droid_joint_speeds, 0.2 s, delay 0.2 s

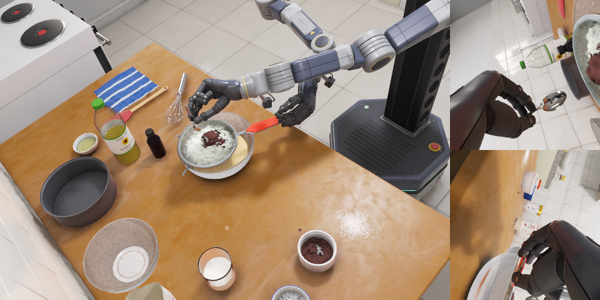R joints 18 74 -95 92 3 -57 9, 624 17 98, 85 -33 -41, 37 93 2, 22, tips 15 26 125, 21 64 125, 4 61 126, -12 57 122, -28 59 109. L joints -23 76 22 25 29 -23 -127, 844 -65 220, 97 9 -23, -12 98 -13, 2, tips 15 -38 125, 24 -55 126, 6 -55 126, -10 -41 60, -22 -40 55. Torso joints 452. Camera 1116 610 928, -28 -58 -77, -77 61 -18

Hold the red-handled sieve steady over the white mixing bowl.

[0.00, 0.00, 0.00, 0.00, 0.00, 0.00, 0.00, 0.93, 0.000, 0.000, 0.000, 0.000, 0.000, 0.000, 0.000, 0.000, 0.000, 0.000, 0.000, 0.000, 0.000, 0.000, 0.000, -0.01, -0.03, 0.00, 0.06, -0.03, -0.03, 0.04, 1.00, 0.000, 0.000, 0.000, 0.000, 0.000, 0.000, 0.000, 0.000, 0.000, 0.000, 0.000, 0.000, 0.000, 0.000, 0.000, 0.000]
